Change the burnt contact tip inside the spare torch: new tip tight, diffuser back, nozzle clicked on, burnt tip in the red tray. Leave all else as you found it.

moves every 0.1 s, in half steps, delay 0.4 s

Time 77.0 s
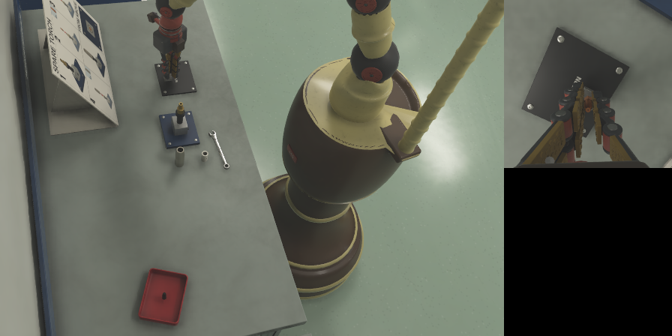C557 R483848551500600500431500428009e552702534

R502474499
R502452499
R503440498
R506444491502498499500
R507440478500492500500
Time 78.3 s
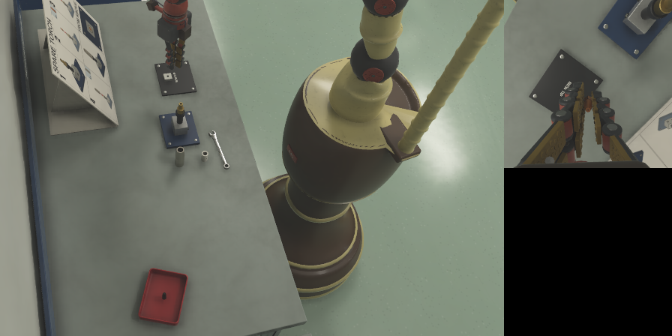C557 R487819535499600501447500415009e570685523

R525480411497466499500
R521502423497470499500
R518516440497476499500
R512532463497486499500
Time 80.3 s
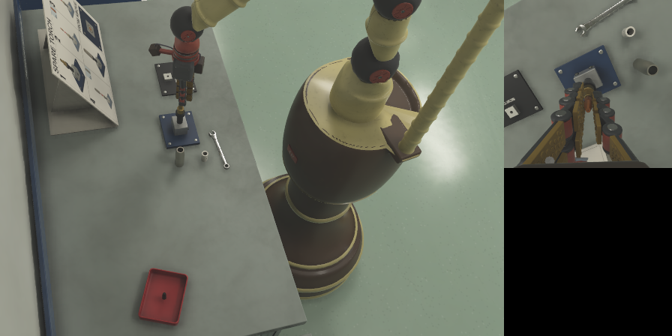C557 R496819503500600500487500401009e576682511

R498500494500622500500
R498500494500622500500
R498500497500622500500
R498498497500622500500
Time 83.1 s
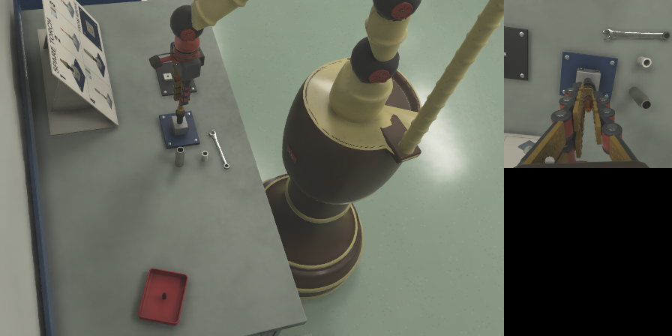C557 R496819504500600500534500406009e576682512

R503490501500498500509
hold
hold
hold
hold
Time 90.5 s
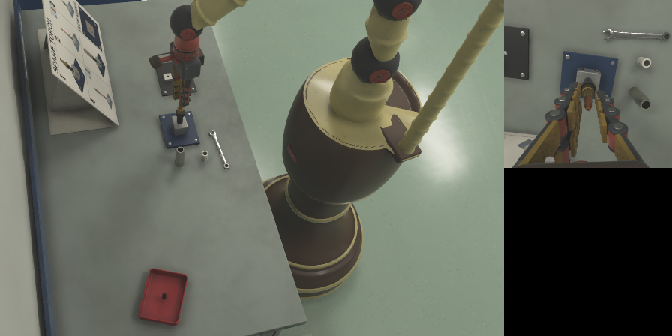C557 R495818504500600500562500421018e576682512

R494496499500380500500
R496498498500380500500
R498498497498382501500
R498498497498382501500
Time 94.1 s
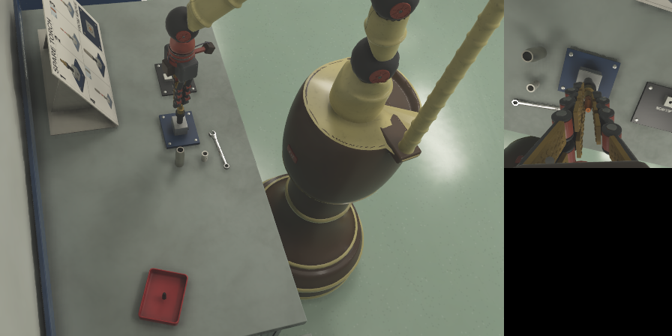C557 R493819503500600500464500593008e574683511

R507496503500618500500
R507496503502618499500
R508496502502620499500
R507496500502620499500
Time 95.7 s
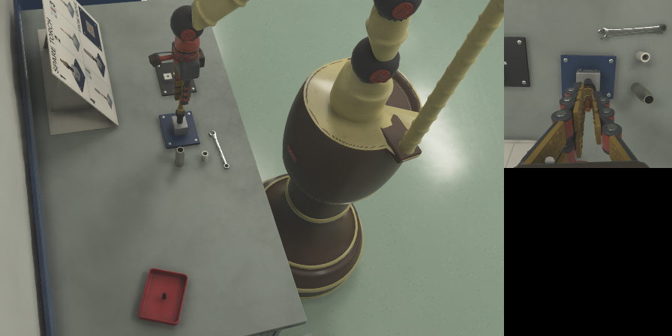C557 R496819504500600500531500405013e576682512

R501498502500450500500
R499496506500406500500
R496496505500386500500
R496496505498382501500
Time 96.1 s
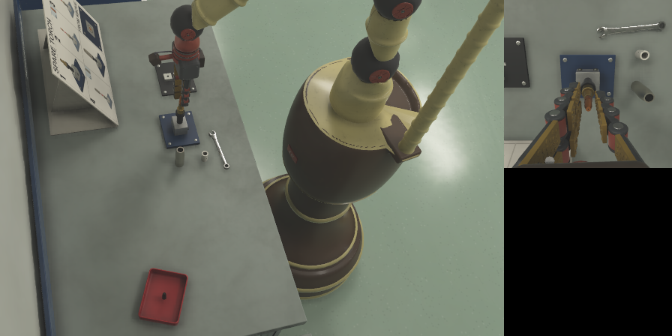C557 R496819504500600500533499406019e576682512

R497496502498380501500
R496496501498380501500
R496498498500380500500
R496498498500380500500
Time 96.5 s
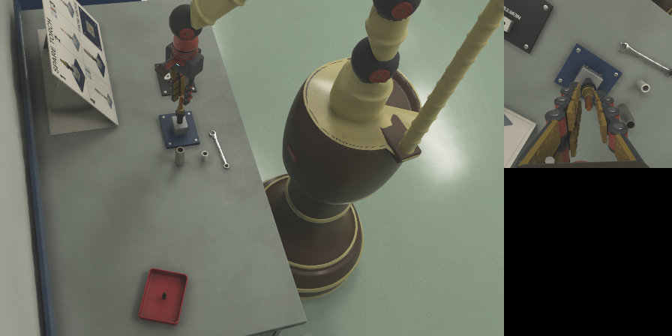C557 R495819505500600500589500455019e575682512

R498496497500380500500
R498496497498380501500
R499498496498380501500
R501498494500382500500
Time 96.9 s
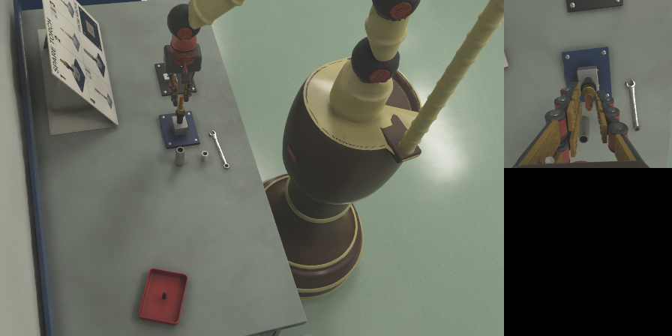C557 R493819504500600500591500541019e574683512

R503498493500382500500
R503496493500380500500
R504496495499380498500
R504496495499380498500
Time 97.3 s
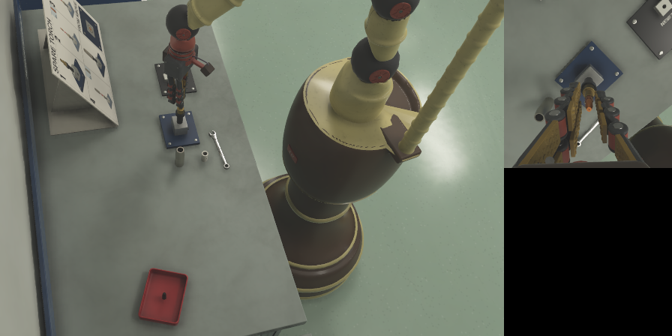C557 R493819503500600500526500597019e574683511

R507498496498382501500
R508498497498382501500
R509496499498380501500
R509496499498380501500
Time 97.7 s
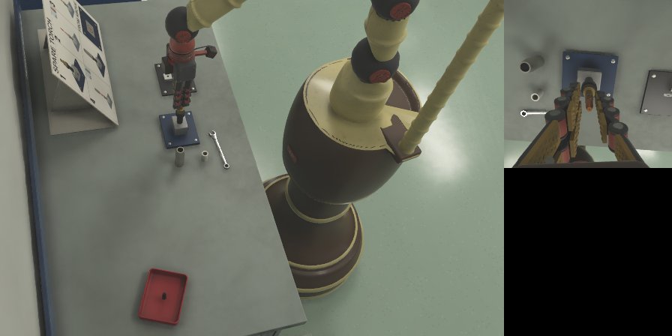C557 R493819502501600500441500581019e574683511

R508496502500380500500
R508496502500388500482
R506496501500430500500
hold
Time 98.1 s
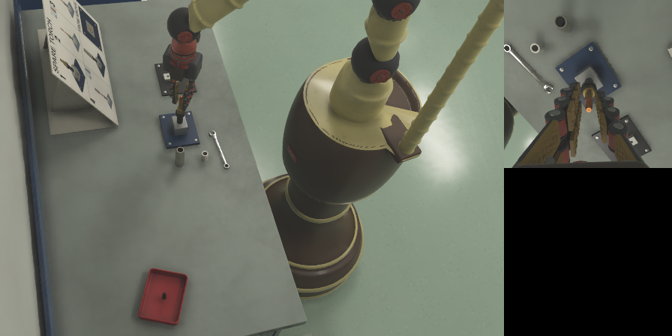C557 R494819501500600500400500506019e575683511

R503498501500496500500
hold
hold
hold
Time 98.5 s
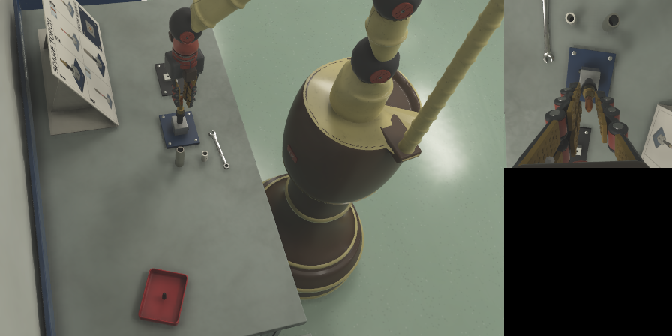C557 R495819502500600500411500455017e575682511

R503496501
hold
hold
R500496500500550500500
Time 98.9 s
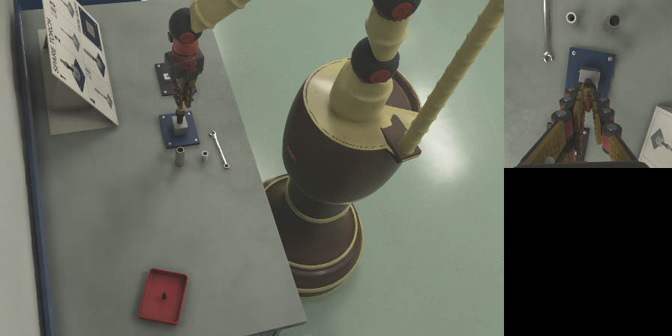C557 R495819502500600500411500454008e575682511

R497496499500598500500
R496496501500618500500
R497496502500620500500
R497496502502620499500
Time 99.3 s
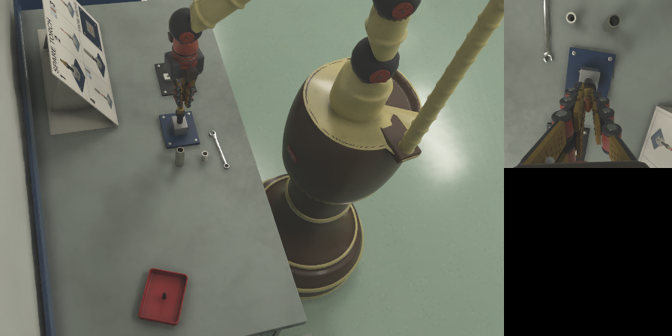C557 R495819502500600500406500467008e575682511

R498496504502618499500
R501496504503618501500
R501496504503620501500
R502496506500620500500
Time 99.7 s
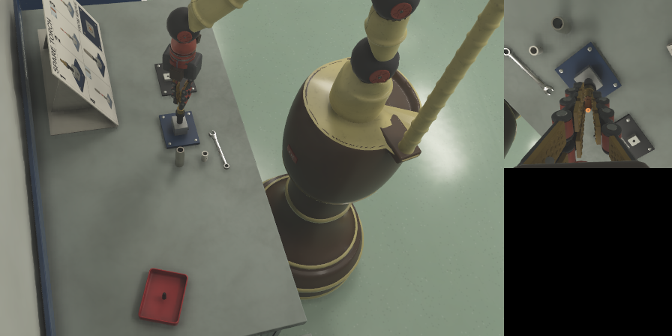C557 R493819502500600499414501552008e574683511

R503496505500620500500
R503496505502620499500
R505496504502620499500
R507496503500620500500
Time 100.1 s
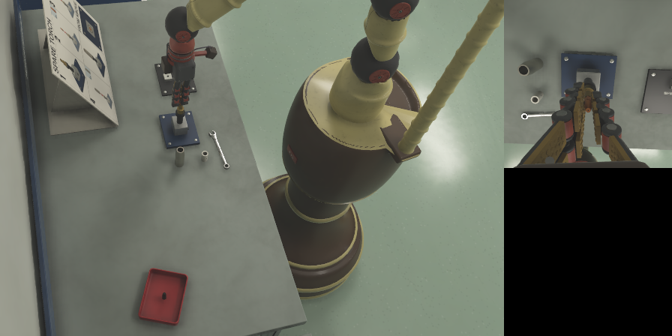C557 R493819503500600500485500599008e574683511

R507496503500620500500
R508496502502618499500
R507496500502618499500
R509496499503620501500
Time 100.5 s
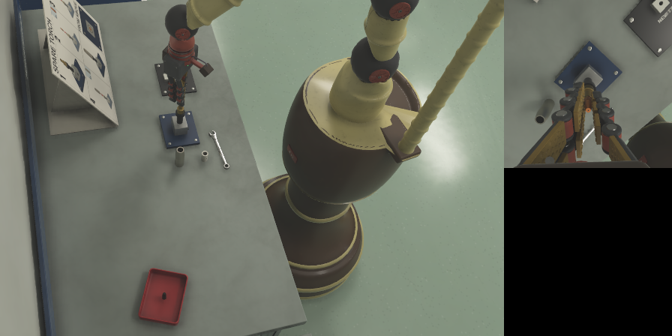C557 R493819504500600500567500574008e574683512

R508496497501620502500
R507496496500620500500
R507496496500620500500
R506496494500618500500
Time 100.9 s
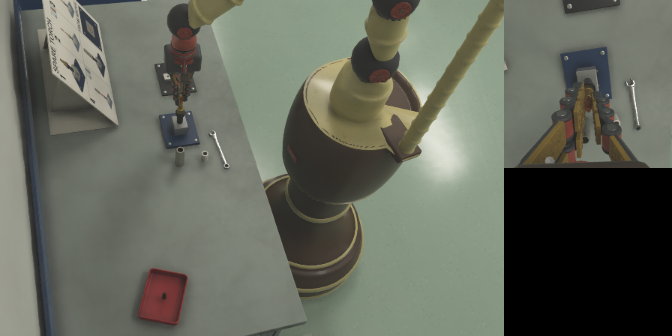C557 R494819505500600500600500495008e575683512

R506496494500610500510
R502496496500570500500
R502496499500526500500
hold
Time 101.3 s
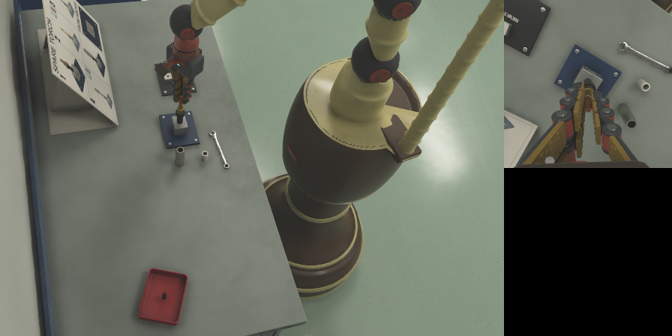C557 R496819504500600500559500420008e575682512

hold
R503498501500500500500
R503498501500492500500
R501498502500450500500
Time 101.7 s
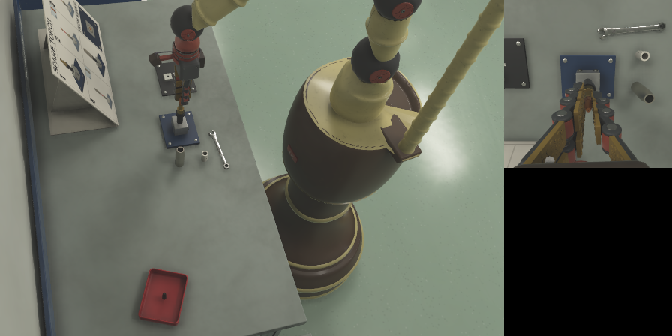C557 R496819504500600500531500405011e576682512

R498496504500406500500
R496496505498386501500
R496496505498382501500
R497498502498380501500
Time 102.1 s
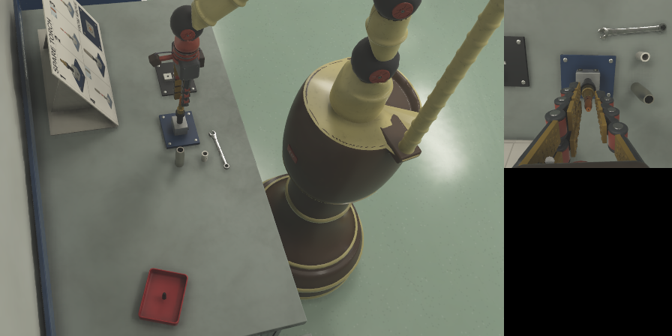C557 R496819504501600500545500411018e575682512

R496498501500380500500
R497496499500380500500
R496496498498380501500
R498496497498380501500
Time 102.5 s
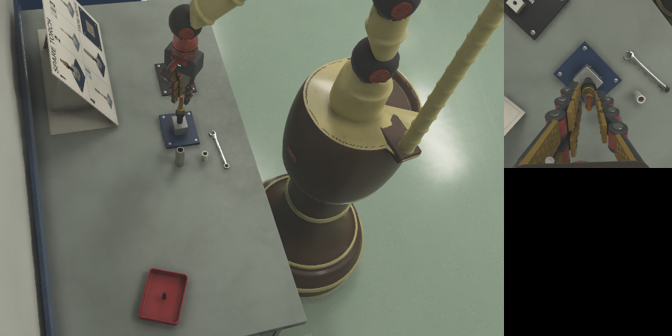C557 R494819505500600500597500476018e575683512

R498498497500382500500
R499498496500382500500
R501498494500380500500
R501496494498380501500
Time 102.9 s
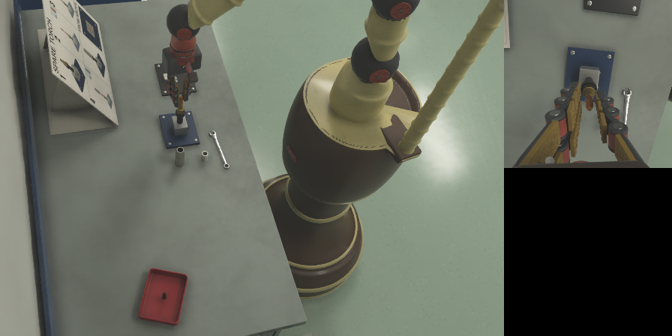C557 R493819504500600500580500560018e574683512

R503496493497380499500
R504496495500380500500
R506498494500382500500
R507498496500382500500
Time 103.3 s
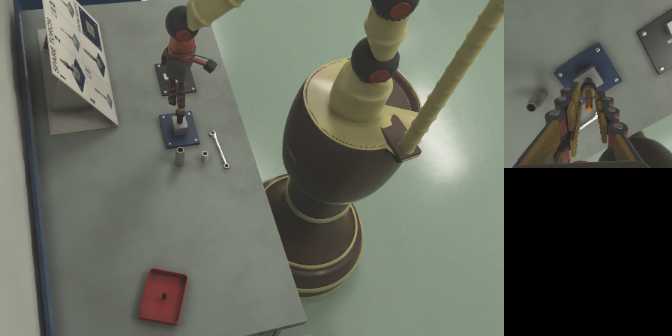C557 R493819503500600500504500600018e574683511

R508498497498380501500
R509496499498380501500
R510496501500380500500
R508496502500380500500
